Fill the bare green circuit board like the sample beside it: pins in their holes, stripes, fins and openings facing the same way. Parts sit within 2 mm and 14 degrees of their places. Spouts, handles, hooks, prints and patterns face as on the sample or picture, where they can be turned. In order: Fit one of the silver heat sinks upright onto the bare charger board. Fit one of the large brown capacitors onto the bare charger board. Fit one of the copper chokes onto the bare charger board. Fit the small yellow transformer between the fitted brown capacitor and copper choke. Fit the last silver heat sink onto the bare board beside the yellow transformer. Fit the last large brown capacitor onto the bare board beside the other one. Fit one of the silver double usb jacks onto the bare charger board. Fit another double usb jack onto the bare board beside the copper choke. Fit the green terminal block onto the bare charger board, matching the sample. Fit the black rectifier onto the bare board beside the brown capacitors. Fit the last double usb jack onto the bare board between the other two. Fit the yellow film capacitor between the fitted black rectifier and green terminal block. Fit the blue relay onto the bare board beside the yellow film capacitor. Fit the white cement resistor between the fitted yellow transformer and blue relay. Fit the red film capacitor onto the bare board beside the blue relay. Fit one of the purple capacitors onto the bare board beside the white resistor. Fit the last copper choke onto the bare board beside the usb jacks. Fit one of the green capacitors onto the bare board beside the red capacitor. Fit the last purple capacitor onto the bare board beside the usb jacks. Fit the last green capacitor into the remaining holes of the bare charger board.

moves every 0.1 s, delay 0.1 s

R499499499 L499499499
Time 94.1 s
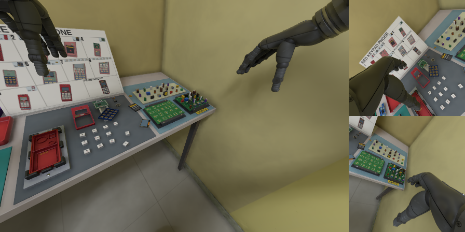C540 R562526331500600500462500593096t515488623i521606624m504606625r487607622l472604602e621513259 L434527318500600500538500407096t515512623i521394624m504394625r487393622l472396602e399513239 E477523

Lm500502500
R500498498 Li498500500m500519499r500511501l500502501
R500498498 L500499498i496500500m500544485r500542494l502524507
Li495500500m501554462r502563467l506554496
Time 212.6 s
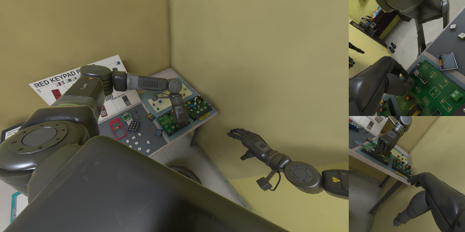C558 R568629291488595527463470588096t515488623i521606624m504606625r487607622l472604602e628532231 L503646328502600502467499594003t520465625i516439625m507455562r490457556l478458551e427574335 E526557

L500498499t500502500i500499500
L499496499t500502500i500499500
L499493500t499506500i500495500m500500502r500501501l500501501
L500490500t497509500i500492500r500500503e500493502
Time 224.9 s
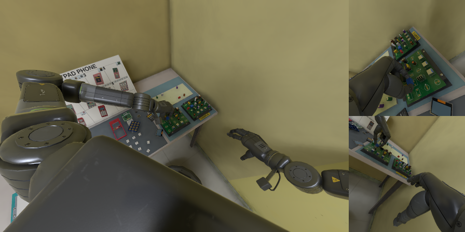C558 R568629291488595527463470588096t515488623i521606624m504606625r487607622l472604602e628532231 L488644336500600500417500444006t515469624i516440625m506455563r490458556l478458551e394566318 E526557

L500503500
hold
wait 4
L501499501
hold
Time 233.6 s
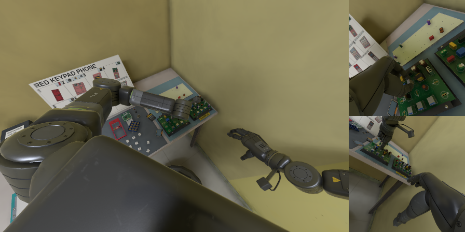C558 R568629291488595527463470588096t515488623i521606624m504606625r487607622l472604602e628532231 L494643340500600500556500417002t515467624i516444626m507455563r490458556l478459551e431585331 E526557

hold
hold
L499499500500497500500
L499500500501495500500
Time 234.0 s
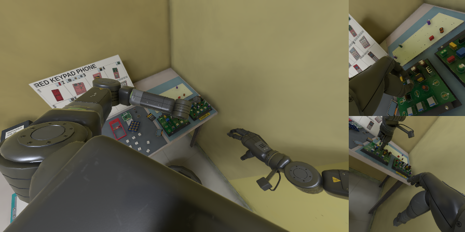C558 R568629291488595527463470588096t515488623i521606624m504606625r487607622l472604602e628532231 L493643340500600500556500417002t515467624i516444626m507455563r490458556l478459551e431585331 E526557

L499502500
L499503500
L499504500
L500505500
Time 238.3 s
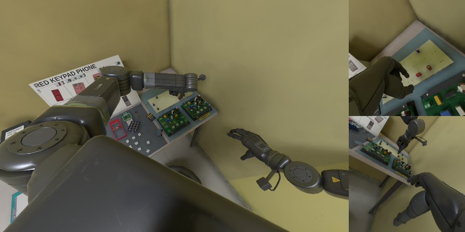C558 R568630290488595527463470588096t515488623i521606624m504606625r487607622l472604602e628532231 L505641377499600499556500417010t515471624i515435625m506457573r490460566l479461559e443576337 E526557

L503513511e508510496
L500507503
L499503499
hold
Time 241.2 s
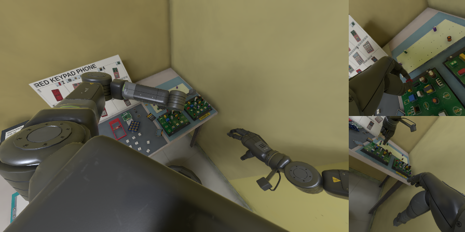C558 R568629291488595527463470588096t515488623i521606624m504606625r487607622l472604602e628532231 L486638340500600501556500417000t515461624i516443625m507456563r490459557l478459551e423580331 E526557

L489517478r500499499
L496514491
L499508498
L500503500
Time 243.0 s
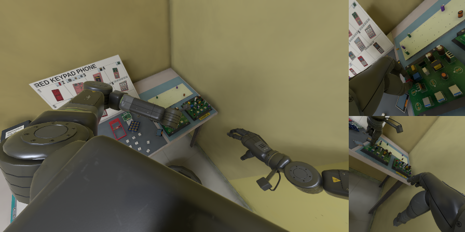C558 R568629291488595527463470588096t515488623i521606624m504606625r487607622l472604602e628532231 L482647332499600500559501419000t515461624i516443625m507455563r490458556l478459551e423586328 E526557

L499499500t500498499i500502499
Lt500501500i500499500
Lt500501500i500499500
L500498500t500501500i500498500
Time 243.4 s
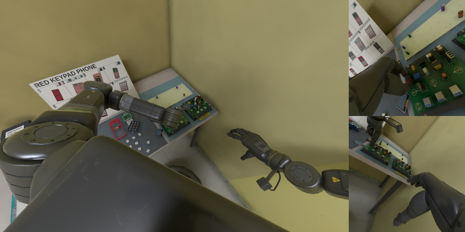C558 R568629291488595527463470588096t515488623i521606624m504606625r487607622l472604602e628532231 L482647332499600500559501419000t515463624i516442625m507455563r490458556l478459551e422586328 E526557

L500496499t500502500i500498500
L500494499t500507500i499494500m500500502r500501501l500501501
L500491500t500508500i499494500m500501505r500503503l501502503
L500486502500501500500m500501503r500501506l501502505
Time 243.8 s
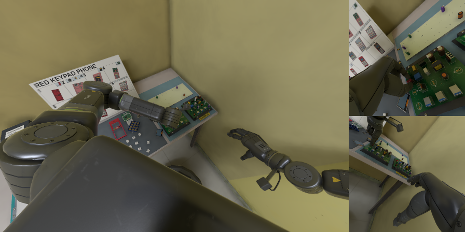C558 R568629291488595527463470588096t515488623i521606624m504606625r487607622l472604602e628532231 L482646332499600500559501419004t515466624i516439625m507455564r490458556l478459551e423586328 E526557

L501484507500502500500m500502505r500501504e499489505
L505489520500506500500m500502504r500500503e498485506
L509495535500511500500t500501500m499501504r500500502l500500502e496483506
L513498550500516500500r500500502e496482506
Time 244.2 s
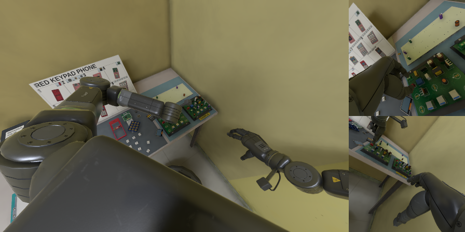C558 R568630291488595527463470588096t515488623i521606624m504606625r487607622l472604602e628532231 L484640338499600500553501415011t515472624i515434625m507458570r490460562l479461556e421580331 E526557

L517499561500520500500m500500502r500500502l500500502e497482506
L518499566500521499500m500499502r500500502e500484506
L518499567500521499500r500500502l501500502e503487506
L518498567500522499500e508490506
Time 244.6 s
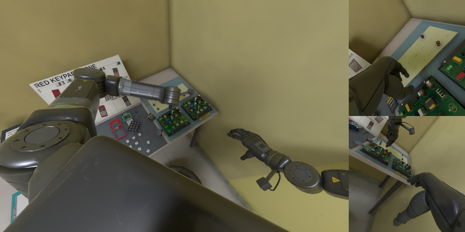C558 R568630291488595527463470588096t515488623i521606624m504606625r487607622l472604602e628532231 L490640361499600500531500405012t515472624i515434625m506458572r490460565l478461558e421574333 E526557

L518498566501522499500m500499501e513492507
L518500564501521499500m500499501e520495508
L517502561501520499500e523498507
L514505548501516499500e524501506
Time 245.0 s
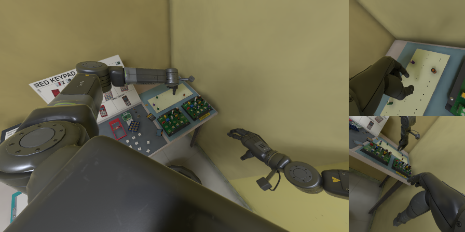C558 R568630290488595527463470588096t515488623i521606624m504606625r487607622l472604602e628532231 L499641393499600499495499400012t515472624i515434625m506457574r490460566l479461560e430570337 E526557

L510509533501511499500
L505508517501506499500
L501505505
hold
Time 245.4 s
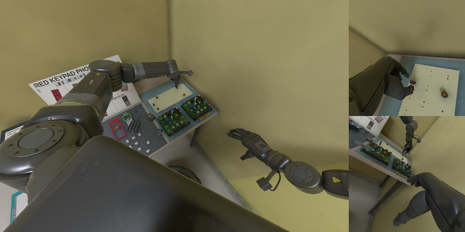C558 R568629290488595527463470588096t515488623i521606624m504606625r487607622l472604602e628532230 L502644405500600499481499402012t515472624i515434625m506457574r490460566l479461560e436571337 E526557

hold
L500500499
hold
hold
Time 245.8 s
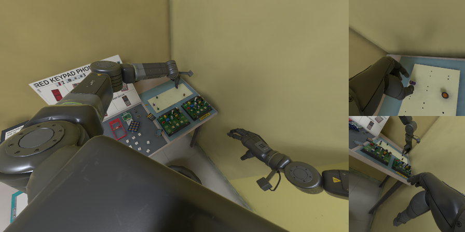C558 R568629290488595527463470588096t515488623i521606624m504606625r487607622l472604602e628532231 L503645406500600500481500402012t515472624i515434625m506457574r490460566l479461560e436572337 E526557

hold
hold
L500498498
hold
hold
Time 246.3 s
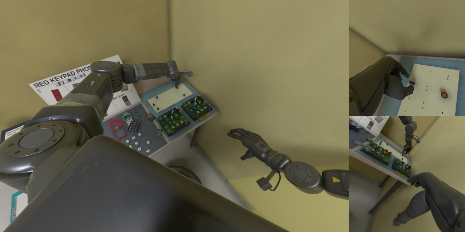C558 R568629290488595527463470588096t515488623i521606624m504606625r487607622l472604602e628532231 L503645405500600500481500402012t515472624i515434625m506457574r490460566l479461560e436572337 E526557

hold
L499504500t500496500i500503500
L499509500500501500500
L500508499t500496500i500503500
L500504499t500496500i500503500
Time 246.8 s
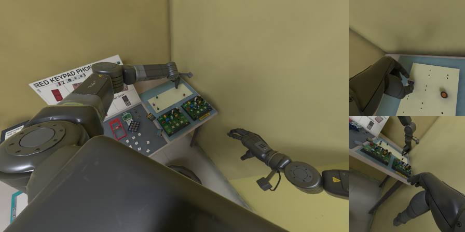C558 R568629290488595527463470588096t515488623i521606624m504606625r487607622l472604602e628532231 L503647405500600500480500402007t515469624i516437625m506457574r490460566l479461560e437573337 E526557

Li500503500
Lt500496500i500504500
Lt500496500i500504500
L499499500t500496500i500504500
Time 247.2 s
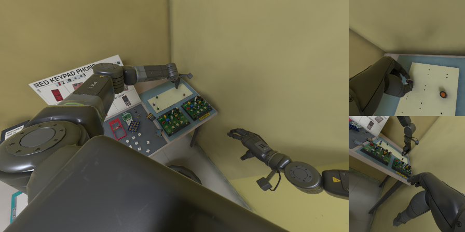C558 R568629290488595527463470588096t515488623i521606624m504606625r487607622l472604602e628532231 L503648405500600500480500402002t515465624i516440625m506456574r490460566l479461560e437573337 E526557

Lt500498499i500502499
L500498499t500494498i501506498m500500498r500500498l500500498
L500494499t501489496i502510496m500500497r500500497l500500497
L499488499500501500500m500500497r500500497l501500497
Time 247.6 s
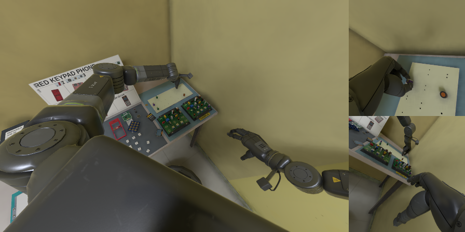C558 R568629290488595527463470588096t515488623i521606624m504606625r487607622l472604602e628532231 L503648405500600500480500402001t515464624i516441625m506456573r490460565l479461558e437573337 E526557

L499478496500503500500t501489497i501510497m500500497r500500497l501499497
L499472490500506500500i501510497m500500497r500500497
L498477475500514500500m500500497r500500497l500500498e473484497
L497486461500523500500m500500497r500500497l500500498
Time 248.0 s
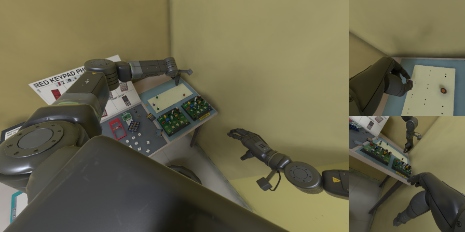C558 R568630290488595527463470588096t515488623i521606624m504606625r487607622l472604602e628532231 L502638400500600500469500405000t515463624i516441625m506456569r490460560l479460555e429568337 E526557

L496493449500531500500
L496498442500535500500m500500497r500499498l500499498
L496499440499537500500
L496499439499538500500m500500497r500499498
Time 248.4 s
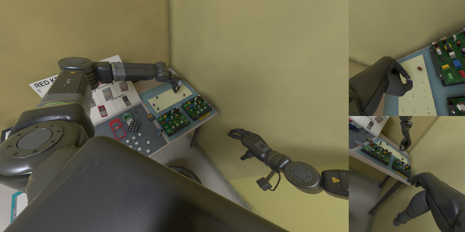C558 R568630290488595527463470588096t515488623i521606624m504606625r487607622l472604602e628532231 L501636380500600501432500427000t515463624i516441625m507456566r490459558l479460553e417565333 E526557

L496500439499538500500l500499499e478488490
L496500440499537500500e483489492
L497500440499537499500m500499499r499499499l500499499e487493493
L497501442499536499500
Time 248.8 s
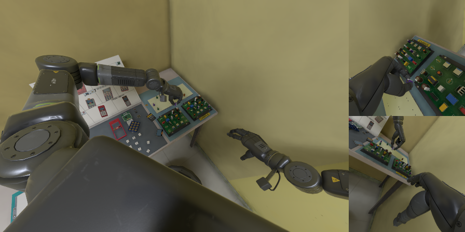C558 R568630291488595527463470588096t515488623i521606624m504606625r487607622l472604602e628532231 L499636351500600501402500481000t515463624i516441625m507456563r490459556l478458551e405560328 E526557

L497503450499531500500
L497507461499524500500
L499513476499515500500
L500517490500506500500
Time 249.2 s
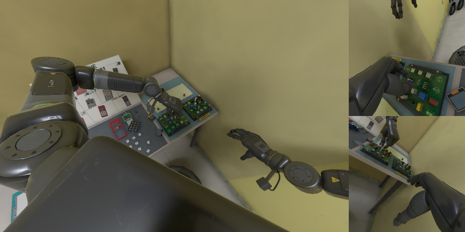C558 R568630291488595527463470588096t515488623i521606624m504606625r487607622l472604602e628532231 L498639335500600500401500516000t515463624i516441625m507455563r490458556l478458551e404561327 E526557

L500514497499502500500
L500507500
L500502500500500500500
L500500499
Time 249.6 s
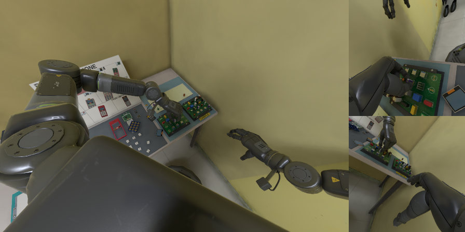C558 R568630291488595527463470588096t515488623i521606624m504606625r487607622l472604602e628532231 L498644334500600500402500519000t515463624i516441625m507455563r490458556l478458551e406564327 E526557

hold
hold
L499500500501498500500
L498501499501496499500
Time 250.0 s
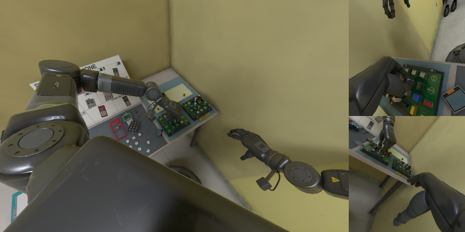C558 R568630291488595527463470588096t515488623i521606624m504606625r487607622l472604602e628532231 L498644334500600500402500518000t515463624i516441625m507455563r490458556l478458551e405564327 E526557

L498501498
L499502499
L499504500
L500505500
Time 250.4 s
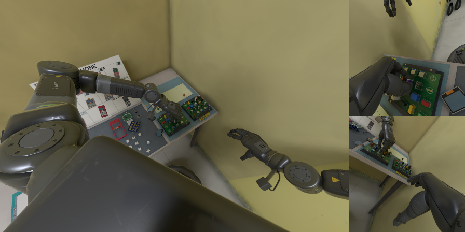C558 R568630291488595527463470588096t515488623i521606624m504606625r487607622l472604602e628532231 L498645333501600501401501516000t515463624i516441625m507455563r490458556l478458551e405564326 E526557

hold
L500501499
hold
Lt503490497r500499500
Lt502492498i501508498
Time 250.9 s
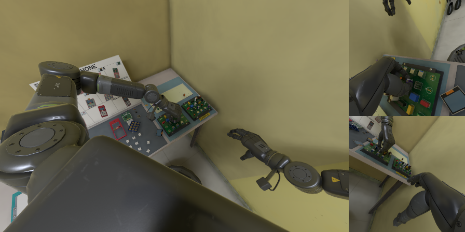C558 R568630291488595527463470588096t515488623i521606624m504606625r487607622l472604602e628532231 L498646333501600501401501516000t515463624i516441625m507455563r490458556l478458551e405565327 E526557

L500499500t500497499i500503499
L500498500t499500500i500499500r500501500
Lt500501500i500499500
Lt500502500i500498500
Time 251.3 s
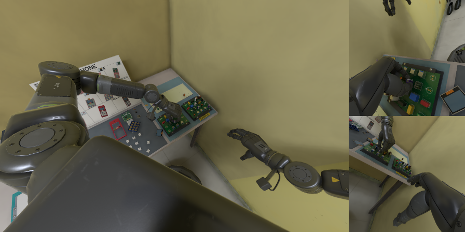C558 R568630291488595527463470588096t515488623i521606624m504606625r487607622l472604602e628532231 L498646333501600501401501516002t515464624i516440626m507455563r490458556l478458551e405565327 E526557

L500498500t500503500i500498500
L500496499t500507500i500495500m500500502r500500501l500501501
L500494499i499496500m500499504r500502503
L500491500m500501506r500501505l501502505
